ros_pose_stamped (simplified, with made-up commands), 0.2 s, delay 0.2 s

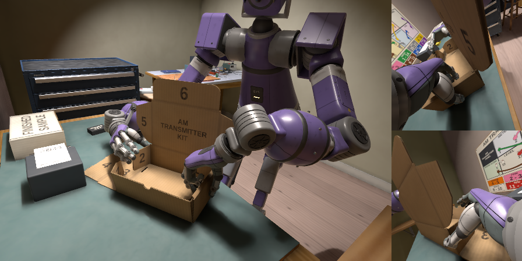R 536 -117 88, -14 91 -38, 85 31 42, 96, tips 16 -9 122, 21 106 124, 4 107 125, -12 107 122. L 527 84 55, 0 1 -100, -16 99 1, 31, tips 14 -21 125, 24 -68 126, 6 -65 126, -10 -41 66. Base. Camera 917 334 419, -74 -53 -41, -60 80 5
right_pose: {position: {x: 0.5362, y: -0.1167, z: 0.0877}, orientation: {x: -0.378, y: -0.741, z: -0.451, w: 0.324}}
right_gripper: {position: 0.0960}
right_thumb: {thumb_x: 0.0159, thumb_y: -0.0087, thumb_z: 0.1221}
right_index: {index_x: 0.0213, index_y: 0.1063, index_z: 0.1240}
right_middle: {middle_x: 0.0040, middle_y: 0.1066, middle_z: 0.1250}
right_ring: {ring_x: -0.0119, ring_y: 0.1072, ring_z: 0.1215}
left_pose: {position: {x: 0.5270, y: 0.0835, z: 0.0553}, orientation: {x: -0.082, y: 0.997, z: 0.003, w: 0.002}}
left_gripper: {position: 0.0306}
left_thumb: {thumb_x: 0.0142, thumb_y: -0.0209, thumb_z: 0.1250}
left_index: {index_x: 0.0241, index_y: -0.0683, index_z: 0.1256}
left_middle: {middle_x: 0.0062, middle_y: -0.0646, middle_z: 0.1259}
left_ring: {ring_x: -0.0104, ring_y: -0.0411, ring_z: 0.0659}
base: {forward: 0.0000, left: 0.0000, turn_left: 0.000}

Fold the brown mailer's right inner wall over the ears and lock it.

right_pose: {position: {x: 0.5364, y: -0.1169, z: 0.0875}, orientation: {x: -0.377, y: -0.742, z: -0.451, w: 0.324}}
right_thumb: {thumb_x: 0.0149, thumb_y: -0.0114, thumb_z: 0.1231}
right_index: {index_x: 0.0213, index_y: 0.1063, index_z: 0.1242}
right_middle: {middle_x: 0.0039, middle_y: 0.1071, middle_z: 0.1250}
left_pose: {position: {x: 0.5277, y: 0.0864, z: 0.0738}, orientation: {x: -0.093, y: 0.986, z: -0.136, w: 0.013}}
left_gripper: {position: 0.0334}
left_thumb: {thumb_x: 0.0144, thumb_y: -0.0229, thumb_z: 0.1242}
left_index: {index_x: 0.0241, index_y: -0.0727, index_z: 0.1256}
left_middle: {middle_x: 0.0062, middle_y: -0.0698, middle_z: 0.1256}
left_ring: {ring_x: -0.0103, ring_y: -0.0405, ring_z: 0.0642}
base: {forward: -0.0001, left: 0.0001, turn_left: 0.000}
